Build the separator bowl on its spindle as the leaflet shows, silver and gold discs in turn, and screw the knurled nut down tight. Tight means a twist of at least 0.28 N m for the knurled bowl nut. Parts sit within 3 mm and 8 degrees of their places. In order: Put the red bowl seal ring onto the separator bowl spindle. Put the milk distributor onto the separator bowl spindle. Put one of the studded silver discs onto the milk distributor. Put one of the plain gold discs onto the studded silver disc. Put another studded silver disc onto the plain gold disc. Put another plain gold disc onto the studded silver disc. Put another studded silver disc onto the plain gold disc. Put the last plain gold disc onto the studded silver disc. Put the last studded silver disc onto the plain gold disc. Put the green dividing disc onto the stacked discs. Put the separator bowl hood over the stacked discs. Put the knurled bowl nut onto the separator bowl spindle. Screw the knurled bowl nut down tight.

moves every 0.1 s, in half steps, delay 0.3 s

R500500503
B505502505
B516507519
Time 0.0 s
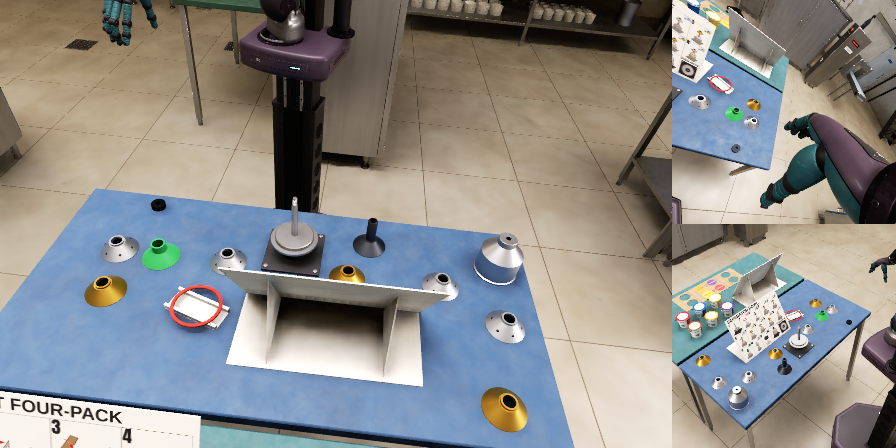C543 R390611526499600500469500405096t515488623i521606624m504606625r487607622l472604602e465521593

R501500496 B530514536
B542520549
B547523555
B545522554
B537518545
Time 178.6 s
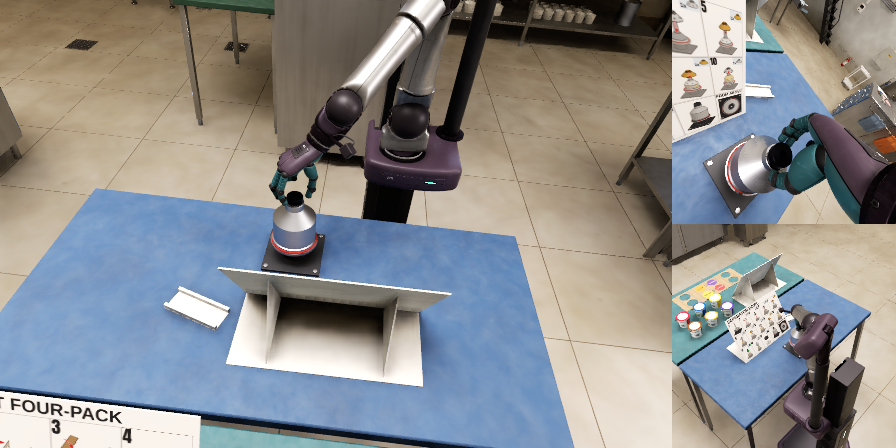C543 R489675457501600501409501458045t515517624i524577626m507577625r490540566l479539560e564577527

R499498502499440502500e478500506
R500498500499438502500
R500498500499436502500e466502502
R500496500497432500500
R500496500498418499500
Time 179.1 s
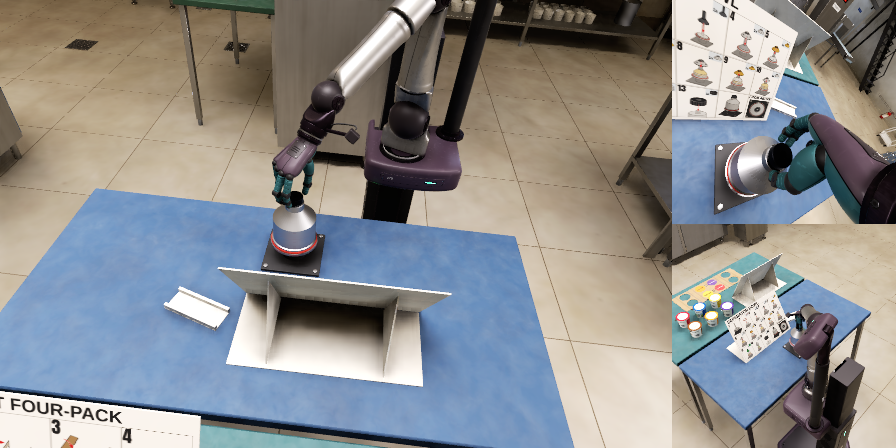C543 R489675458500600501436501423045t515517624i524577626m507577625r490540566l479539560e560577531

R499498502498398499500
R497500500498382499500
R497500500497372500500
R499500502500368500500
R500500503500366500500
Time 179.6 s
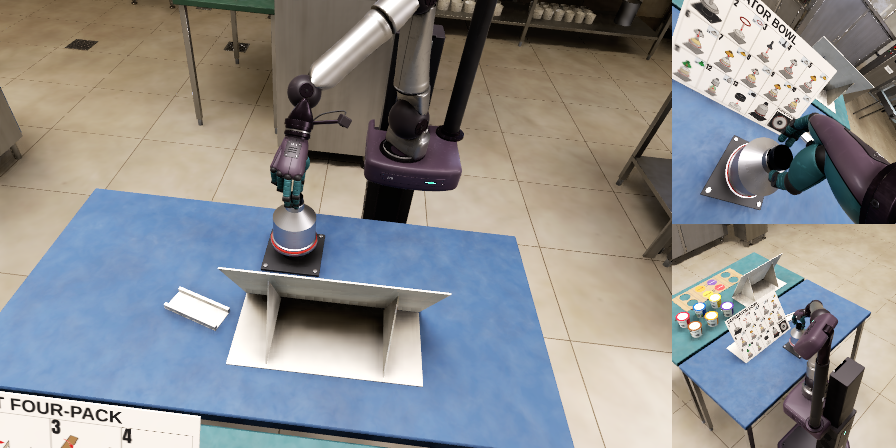C543 R489674457500600501488501401045t515517624i524577626m507577625r490540566l479539560e551578529

R501502506501366498500
R501502506501366498500
R499502504503366500500
R500502503503366500500
R500500503504366501500
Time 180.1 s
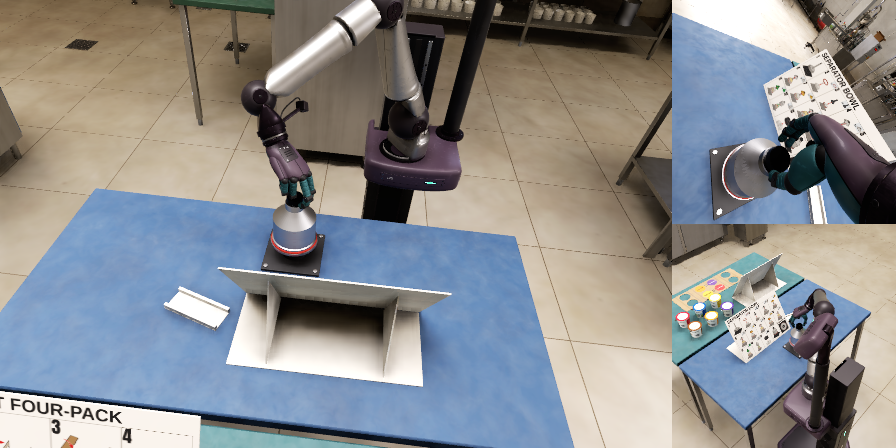C543 R489674457499600499575500434045t515517624i524577626m507577625r490540566l479539560e531585519

R500500503504370501500
R500498503504404501500
R502500501503446502500
R500500503502480501500
hold
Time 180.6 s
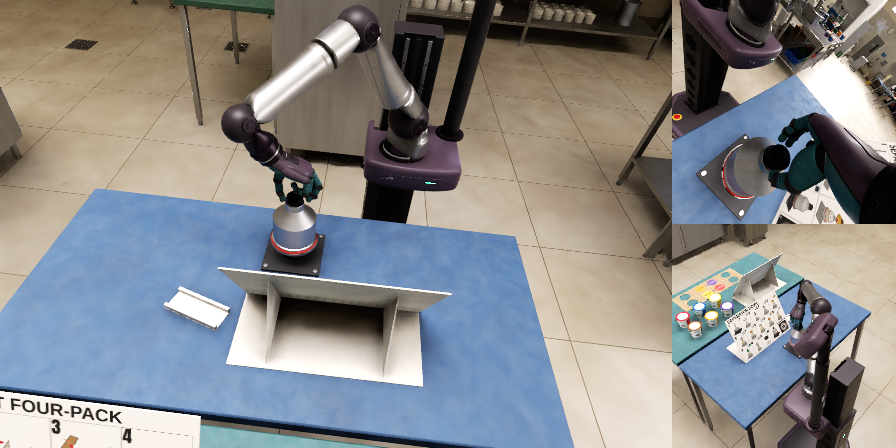C543 R489675457501600499593500536045t515517624i524577626m507577625r490540566l479539560e519596506

hold
R500498503502500501500t500504500i500496500m500497500
Rt500505500i500495500m500495500
Rt500505500i500494500
Rt500499500i500495500m500495500
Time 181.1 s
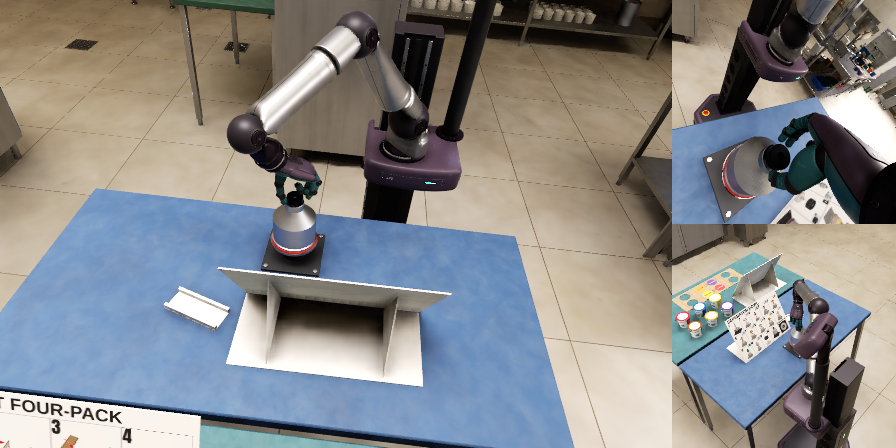C543 R489675457500600500587500550045t515517624i524577626m507577625r490540566l479539560e519596505

Rt500505499i500498499m500499499r500500499l500500499
Rt501513497i499496498m499497498r500500497l500500498
Rt502520495i499493498m499494498l500500497
R502498501500510500500t502520495i499492498r500500497
R503498502500526500500t502521495i499491498m500493498r500500497l501501497
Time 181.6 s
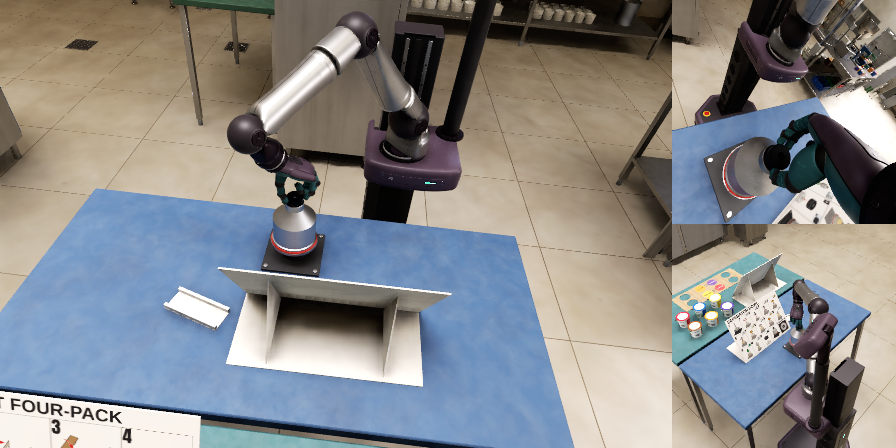C543 R489675457500600500587500550034t515521624i523571625m506570624r490540565l479539559e519596505

R503498502500560500500t502520495r500500497
R503498502499594502500t502522495i499489498m500491498r500500497l500501498
R503498502499618502500r500500497l500500498
R503498502497630500500t503522494m500492498l500500498
R503500502498632499500t503520495i499491498m500493498r500501498l500501498
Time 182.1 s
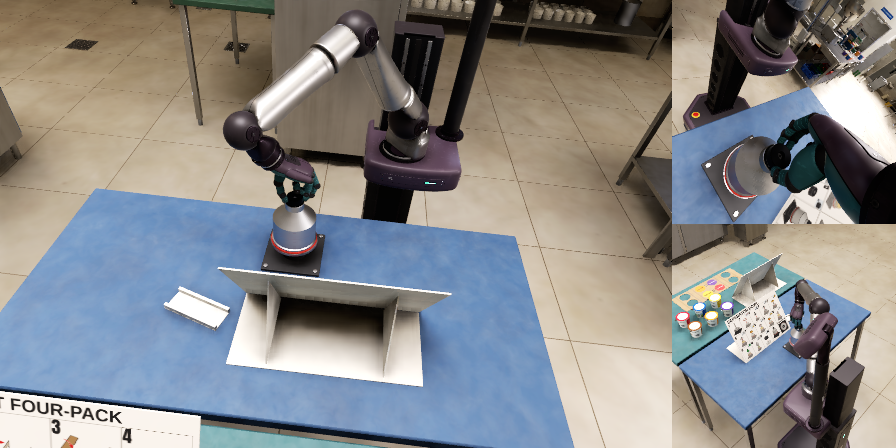C543 R489675457500600500595500530032t514523624i524570625m506569624r490540561l479540555e519596506

R503498502498634499500t504518496i499492499m500494498r500501498l500501498
R503498502498632499500t504516496i499493498m500495498
R503498502497634500500t504515497i499494499r499501499l500501499
R503498502499632502500t503514497m500496499
R503498502500632500500t504514497r500502499
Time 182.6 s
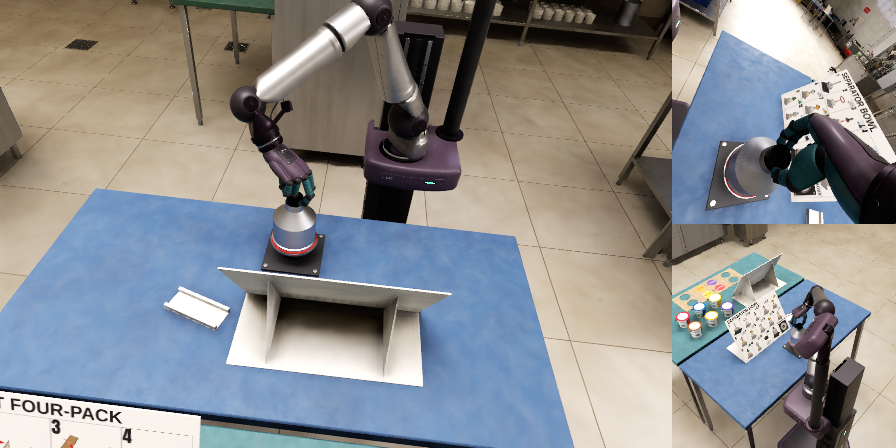C543 R489675457500600501573500432032t514522624i524569625m506569624r490541557l478541551e530585520

R503500502498628499500
R505500504497620500500
R505500504499606502500t504513498
R506500502500586500500
R504500501500570500500i498493498m500494498
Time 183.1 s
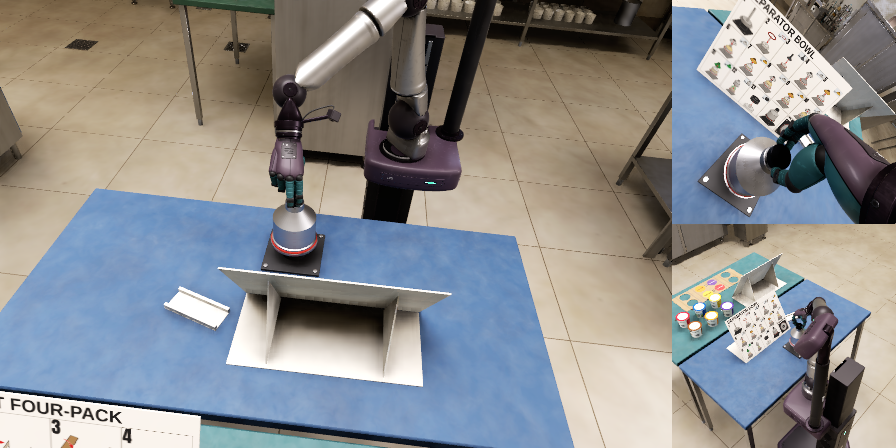C543 R488675457501600501495501400032t514522624i524570625m506570625r490543556l478542551e547579527

R504500501500562500500e532498504
R504500501500558500500t504511497m500495498
R504500501500558500500t504512497m500494498
R504500501500558500500t504514497i499491498m500493498e520500490
R503500500502558501500t504517496i499489498m500491497
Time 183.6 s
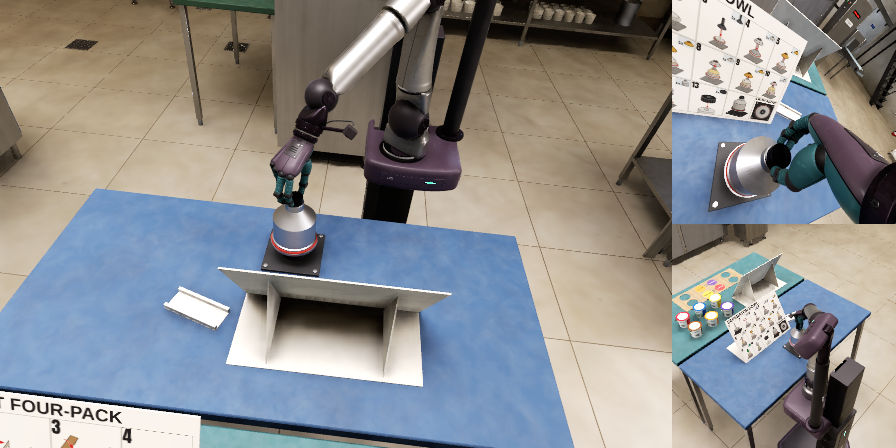C543 R489675458501600500436501423033t514523624i523571625m506571625r490543556l478542551e560577531

R503500500502558501500t504519495i499488497m500490497
R503500500502564501500e518502471
R503500500500578503500t504518495
R503498500500592503500
R503498500500608503500
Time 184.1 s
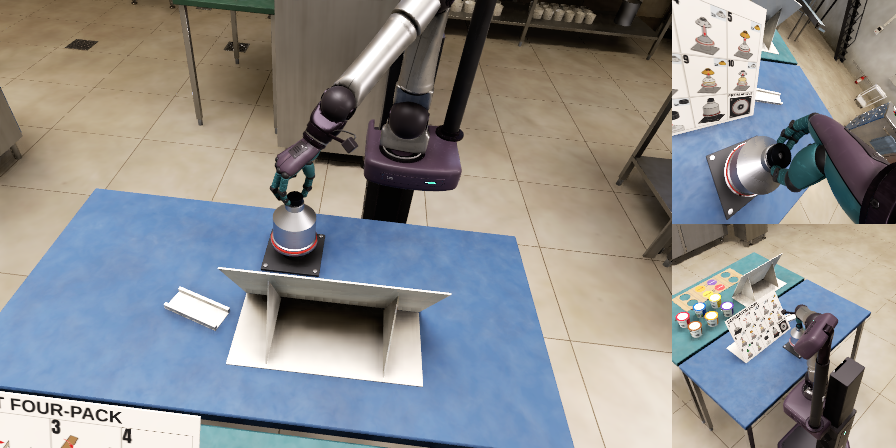C543 R489675458501600500412501453032t515524624i524571625m506570624r490543556l478542551e562577529

R503498500502620501500
R503498500500628500500t502517496i498489498
R501496498500632500500
R503496500500632500500
R503496500500632500500t502516496i498490498m500493498
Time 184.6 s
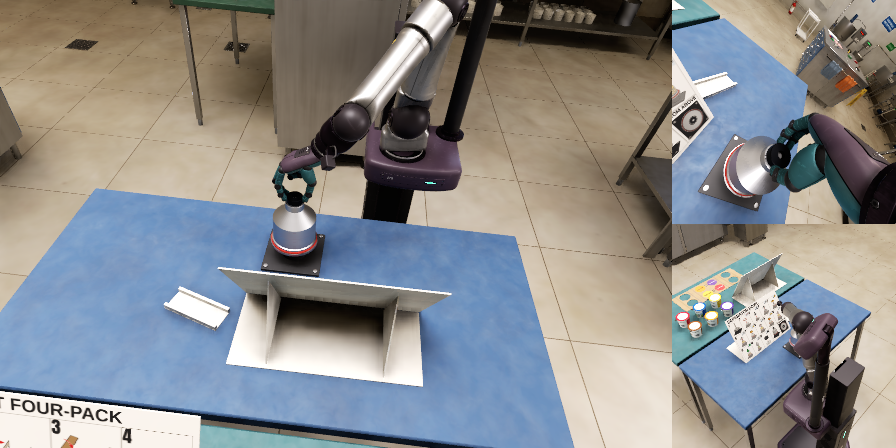C543 R489675458500600500403500525032t516523624i524571625m506570624r490543556l478542551e566579515

R503498500501632498500t502515497
R503498500501632498500t502514497i499491498m500494498
R503498500500630497500t501513497
R503498500498628499500t501512497i499492498
R502496501498598499500t500512497
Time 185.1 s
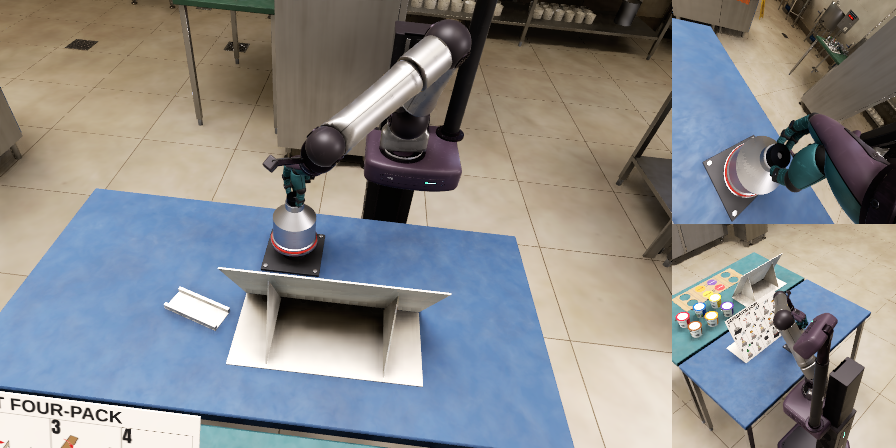C543 R489675458499600500469500595032t516523624i523571626m506570625r490543556l478542551e565591488

R502496501500556497500m500495498
Rt500513497m500494498
Rt500515497i498491498
R502496501500500500500
Rt500514497i498492498
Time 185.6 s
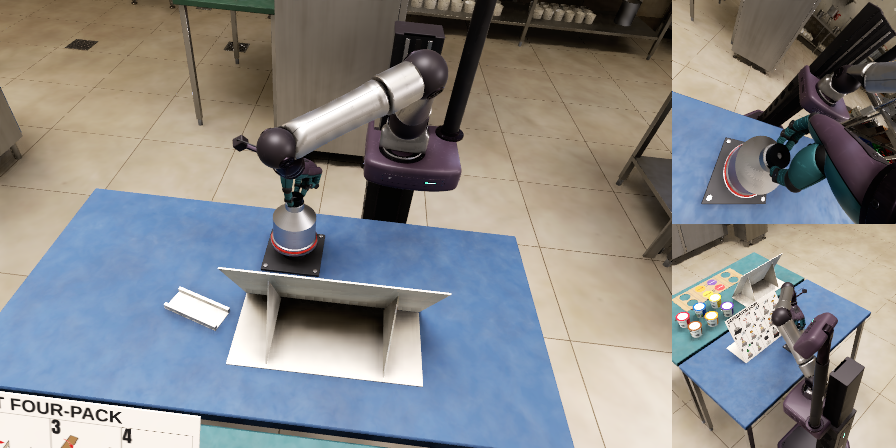C543 R489675457500600500540500591033t516523624i524571625m506570624r490543556l478542551e554603476

R502496501500496500500t500506499i500496499m500497499
R503496502500490500500t500499500i501500500m500501500
R503498502500462500500t500497500i500502500m500503500
R502498504499424502500t500495500i500504500m500504500
R500498503499394502500t500495500i499505500m500505500r500498502l500499501
R500498503500380500500i500503500r500498506l501498505
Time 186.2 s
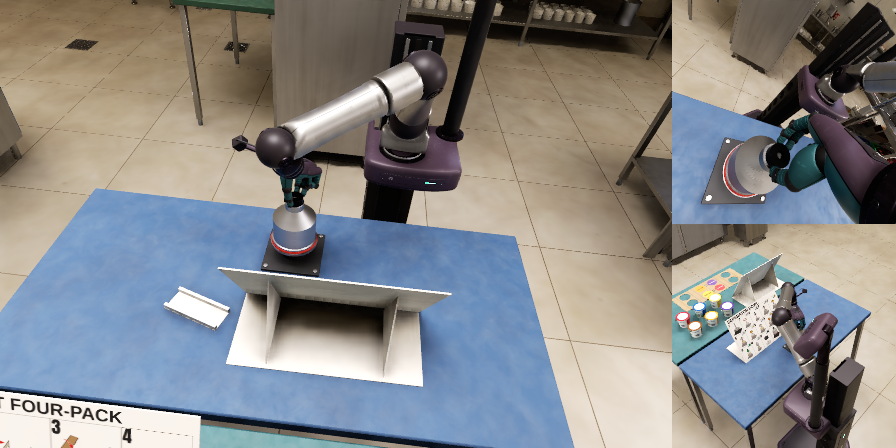C543 R489675457500600500538500592035t516521625i524572625m506571625r490543556l478542551e554603475

R500498503502374501500t499499500r500500505l500499503
R499500502502374501500m500501501r500499503l500498505
R499500502502374501500r500500502l500499504
R499500502502374501500
R500500503500374500500r500500502
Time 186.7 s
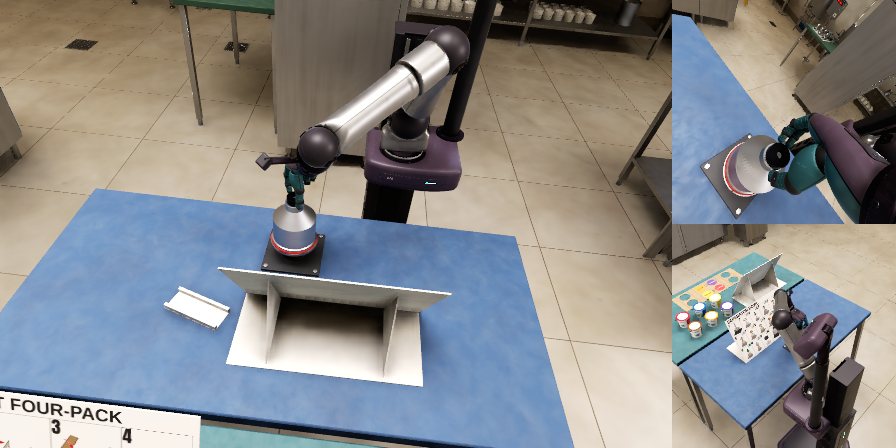C543 R489675457500600499461501592045t515516625i524577625m506576625r490541561l478541555e565593485

R500500503499374502500r500500502l501500501
R500502503499372502500
R502502501499374502500r500500502
R502500501499388502500
R502498501499410502500
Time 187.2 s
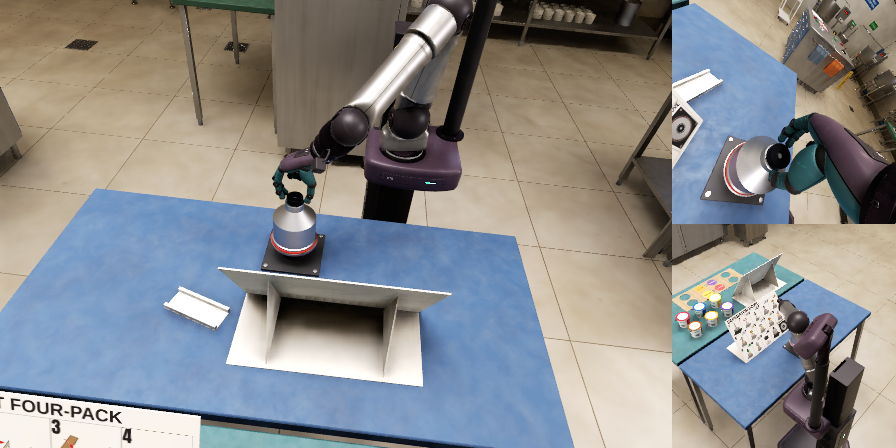C543 R489675458501600500403501523045t515517625i524577625m506577626r490541564l479539559e568581510

R499498502499426502500
R499500502499436502500e482496534
R499498502497440500500
R499498504499442502500
R499498502499442502500
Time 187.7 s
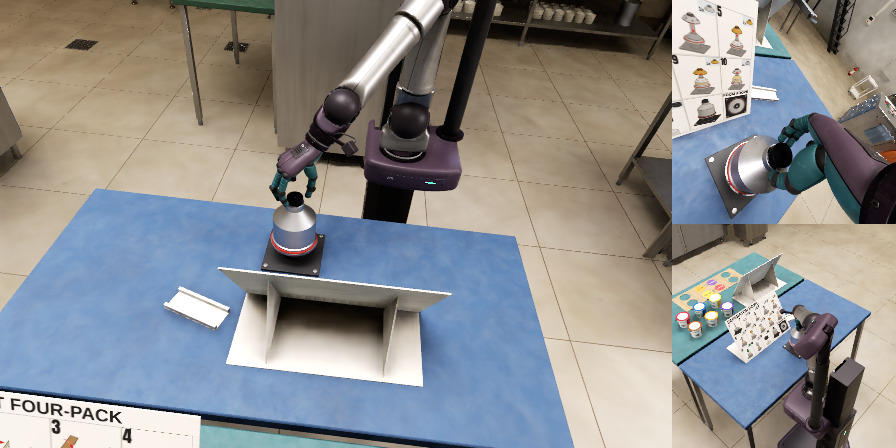C543 R489675457501600501413501451045t515517625i524577625m506577626r490541566l479539559e564577527

R499498502499442502500e478500506
R500498500498438499500
R499498502498428499500e460504500
R498498499497418500500
R498498499497406500500
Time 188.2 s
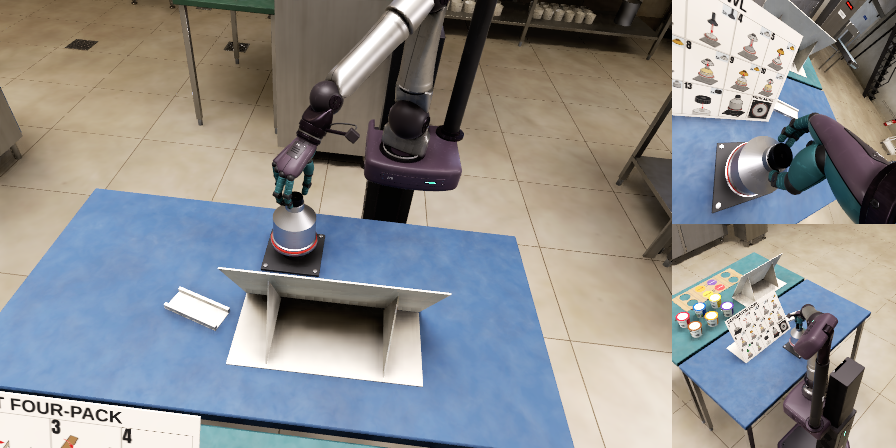C543 R489675458500600501440501420045t515517625i524577625m506577626r490541566l479539559e560577531

R498498499497394500500
R500498500498382499500
R500500503500376500500
R499500504500394500500
R499500504500432500500
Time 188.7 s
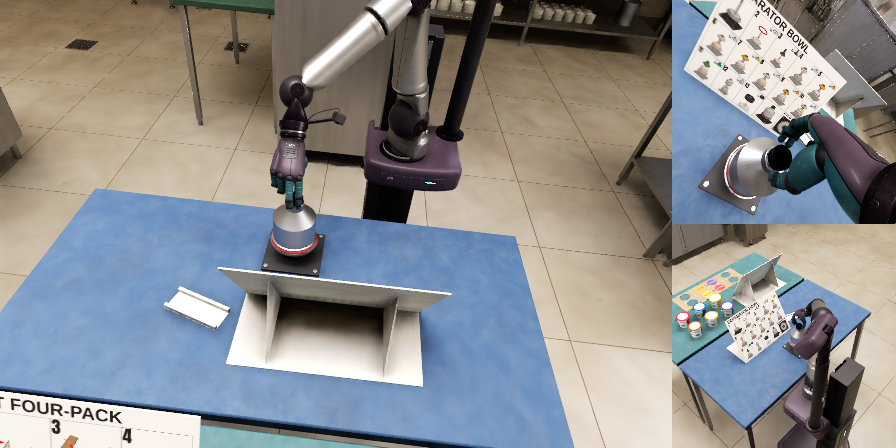C543 R489675457500600500512500401045t515517625i524577625m506577626r491541566l479539559e545579527

hold
hold
R503500502
hold
Rt500511500i500489500m500489500
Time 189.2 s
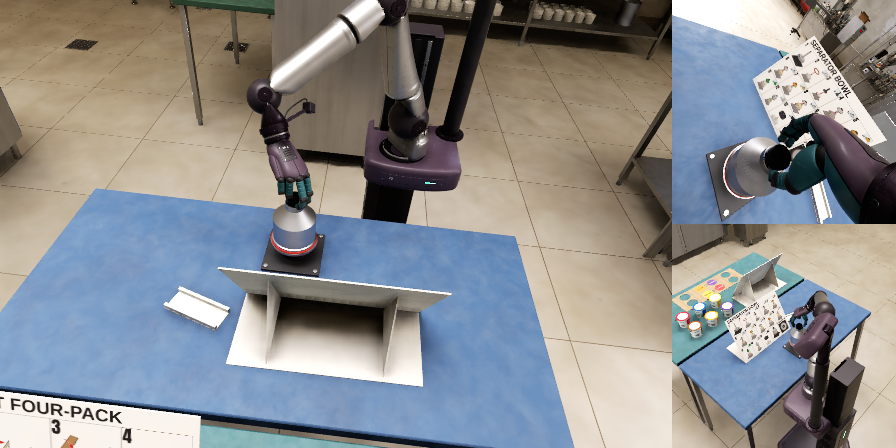C543 R489675457499600500557500418045t515517625i524577625m506577626r490541566l479539559e535583522

Rt501510499i499495500m500495499
Rt500503500i500497500m500497500
Rt501508498i499496499m500495498
Rt502525493i499486497m500486496r500500498l500500498
Rt504540484i498479494m499479492r500500497
R502498501500506500500t505545480i497478492m499477490l500500497
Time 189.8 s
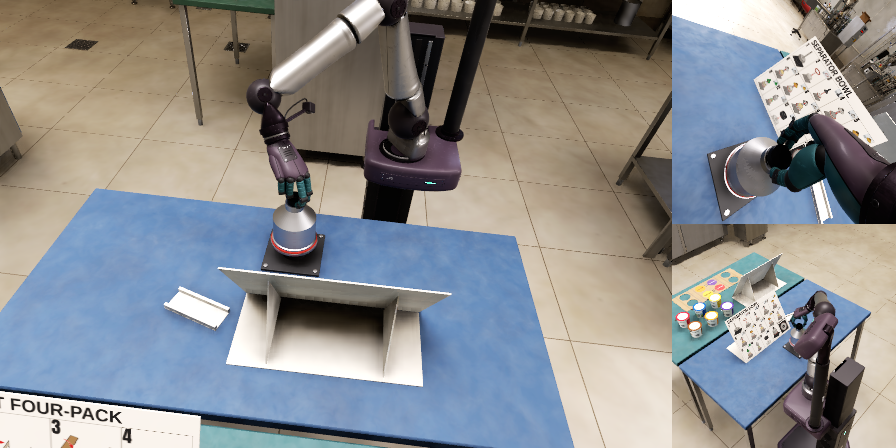C543 R489675458500600500557500418034t515521625i524570625m506571626r490541566l479539559e535583522

R502498501500520500500i497478492r499500497
R502498501500544500500r499500497l501501498
R503498500500576500500t505542482i497480493m500479491r500500497l501501498
R503498500500600500500t504538485i496482494m501481493r500501497l500501498
R502498501500616500500t504533488i497485495m501484494l500500498
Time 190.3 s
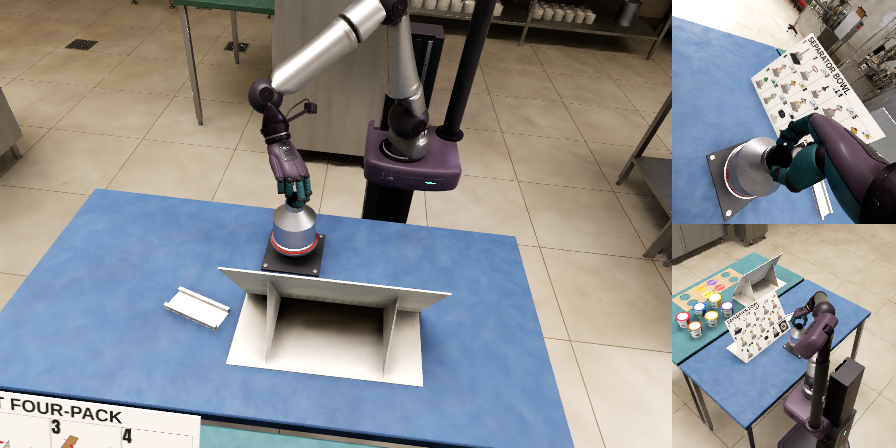C543 R489675458500600500551500414030t515523624i525568625m505569625r490541562l479539556e535583522

R502498501498614499500t503529490i497487496m501486495r500501497l500500498
R502498501499600502500t504526493i498488497m500487496l500501498
R500500503499584502500t504524493i498489497m500488496r500501498
R500500503499574502500t505523494l500501499
R500500503500568500500t505522494r499501499
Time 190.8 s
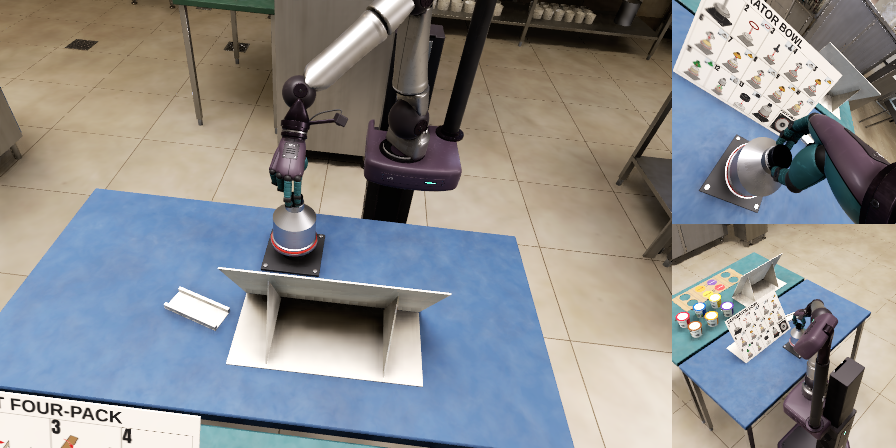C543 R489675457501600501479501402031t513523624i524568625m506570625r490542557l479541552e551578528

R502500504500560500500t505528491i497485496m499484494
R503500502500556500500t505532489i497483495m499482493
R503500502502554501500t505535487i497481494m499481492e518500493
R502500504502558501500t505536486m500480492
R502500504502562501500
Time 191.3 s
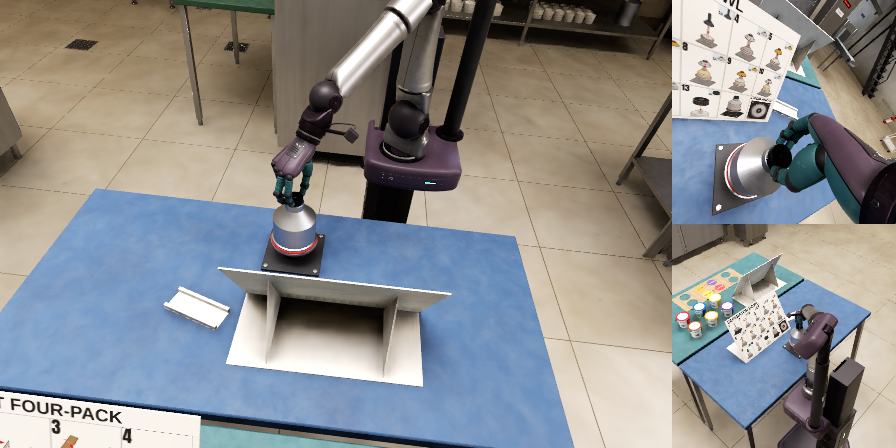C543 R489675457500600500433500426031t515523624i524569625m506570626r490543556l478542551e559577532

R500500503502566501500t505535487
R500500503502570501500t505533488m500481493
R500500503502586501500
R500498503502604501500t504531489i497483495m499482493
R502498504502616501500t504530490m499483494
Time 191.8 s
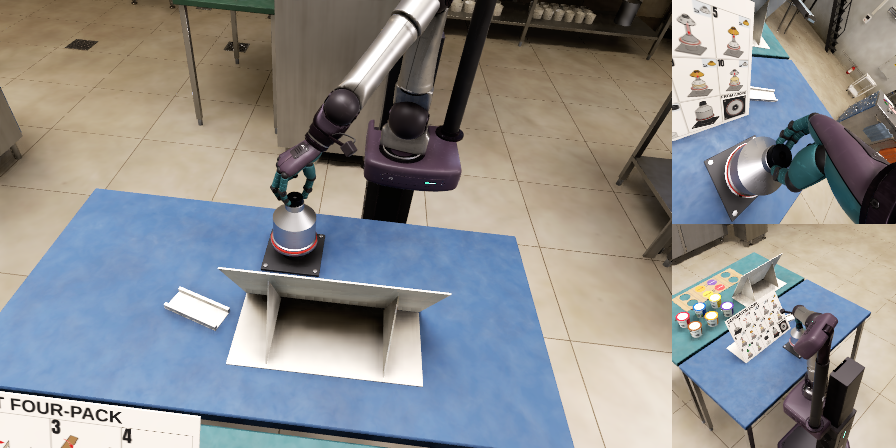C543 R489675457500600500407500462030t515524624i525569625m506570625r489543556l478542551e562577529

R502498504502622501500t504529490
R502498504503622500500i497484495m500484494
R503498502501618498500
R503498502501600498500t502525492i497486496m500486495
R503498502500578500500t502521494i497487497m500488496
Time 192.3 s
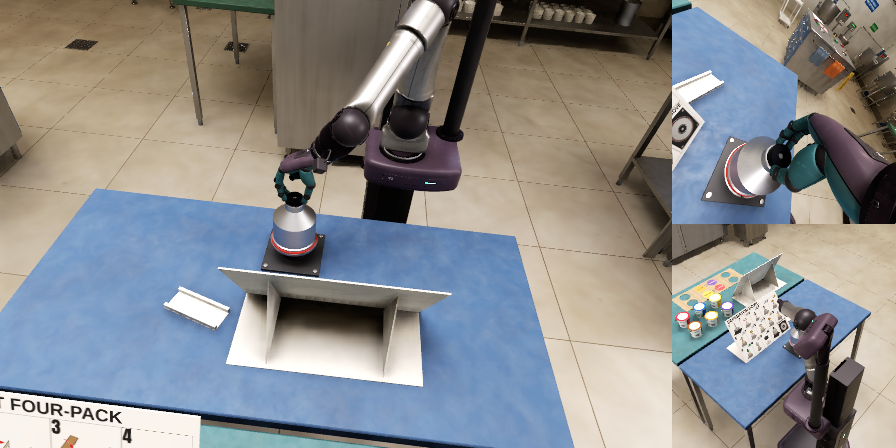C543 R489675457500600499412500548031t516524624i525569625m506570625r489543556l478542551e561581510

R505498504500564500500t504524493i497486496m500486495
R505498504501556498500t506527491i496485495m500484494
R505498504501540498500t507529491i496484495
Rt509530490i496484495m499483494
Rt511531489i496483495m499482493
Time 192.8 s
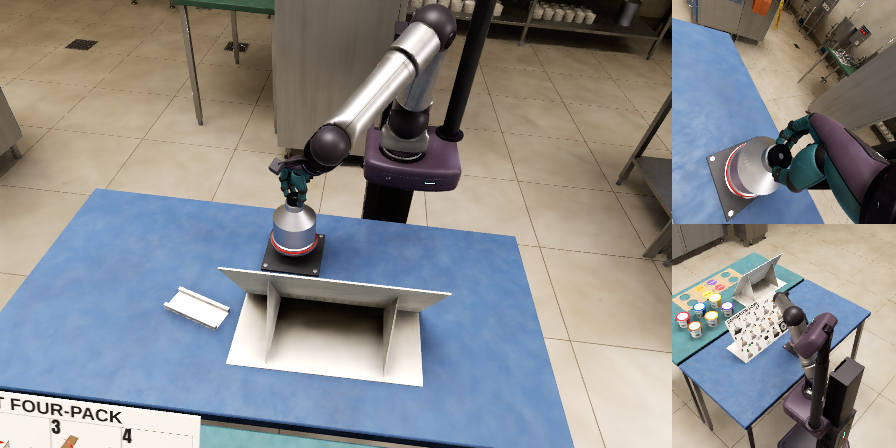C543 R488675457499600500452500588031t512524624i525569625m507570626r489543556l478542551e558587497

hold
Rt512531489
Rt509524493i497487496m498486495
R508496503498498499500t503508499i499496499m499495499
R508496503498488499500t500499500i500501500m500501500
R505498504500450500500t500497500i499503500m501503500
R503498502500416500500t499495500i499504500m501505500
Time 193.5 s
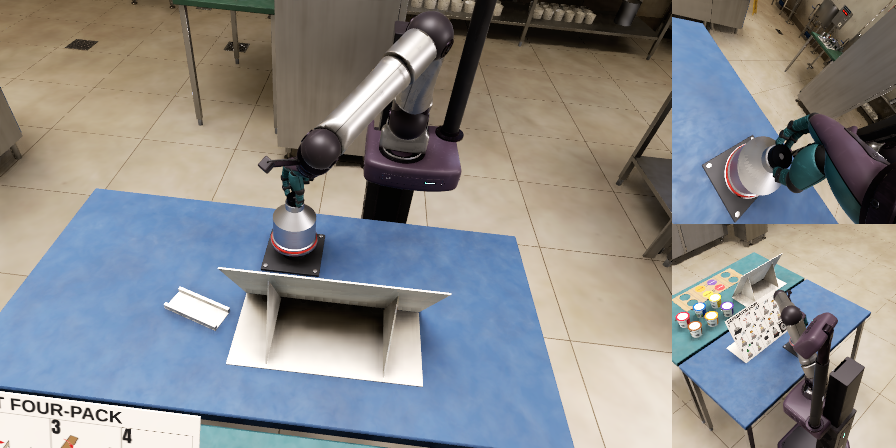C543 R488675457500600500464500593031t511524624i526568625m507571626r489543556l478542551e557589492

R503498502500424500500t501493500i499507500m500507500r500500503l501498502
R502498501500454500500t503496500i498506499m499503499r500499504l500499503
Ri498503500r500498507l501498505
Rt502500500i499500500r500499504l500500504
Rr500501503l500500502
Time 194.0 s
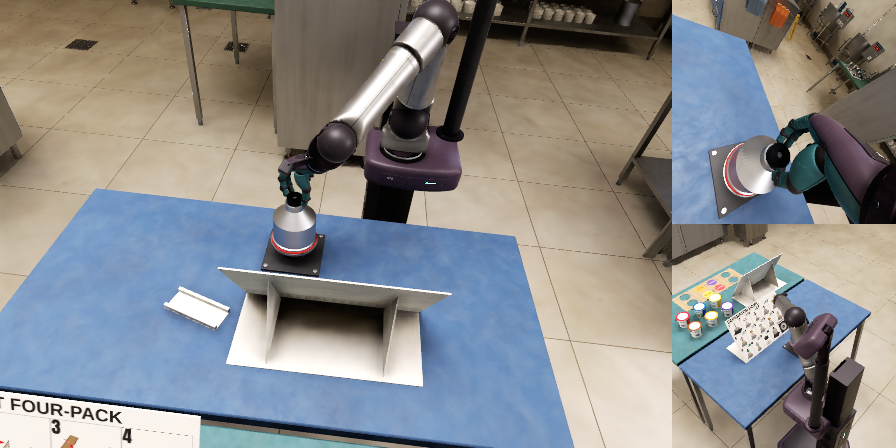C543 R489675458500600500434500575042t511518624i526575626m508577626r490542557l478541552e560585501

Rr500500502l500500502
Rr500500502
R498498503t501501500
R495498504r500500501l501500501
Rr500499501
Rl501500501
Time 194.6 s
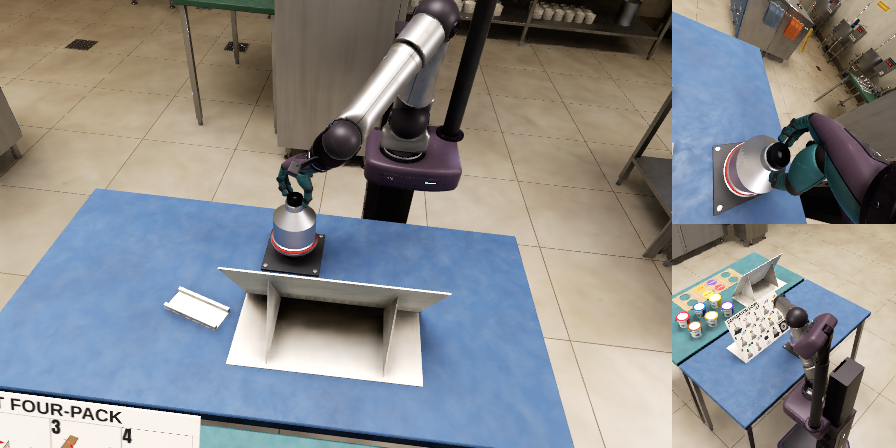C543 R489675457500600500428500569046t514516624i524577625m507577625r490541564l478540558e560584502

Rr500499501
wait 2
Rt500511500i500488500m500489500
Rt500505500i499497500m500498500
Rt501520496i499491498m499491498r500501498l500500498
Rt503534488i498486495m499486494r500500497
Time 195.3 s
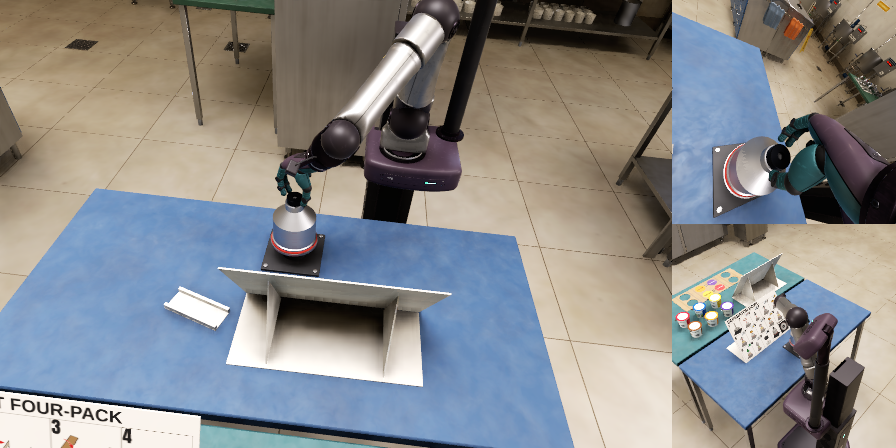C543 R489675457500600500428500569045t515517624i524577625m507577625r490540566l479540559e560584502

Rt505542481i498479493m499480492r500500497l501500497
R499498504i498480494r500500497
R499498504500508500500t504542481i497478493m499479492r500500497l501501498
R499498504500518500500r500500497l500500498
R499498504500528500500r500500497l500500498
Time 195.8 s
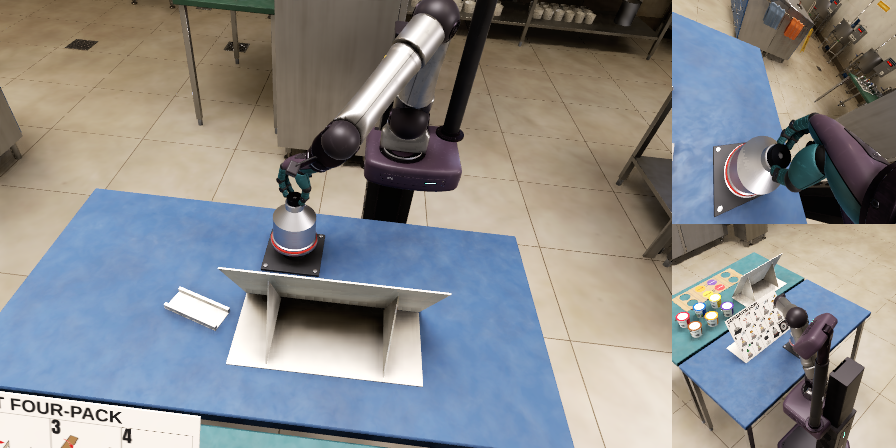C543 R489675457500600500428500569031t516524624i524570625m506571624r490540563l479540557e560584502

R501498506500534500500r500501497l500500498
R501498506500536500500t506539483i498480494m500480492r500501497l500501498
R502498507500536500500t508538485i498481495l500501498
R502498507500536500500t509536486i497483495m500481493r500501498
R502498507501536498500t510534487i497484495m500482493l500501499
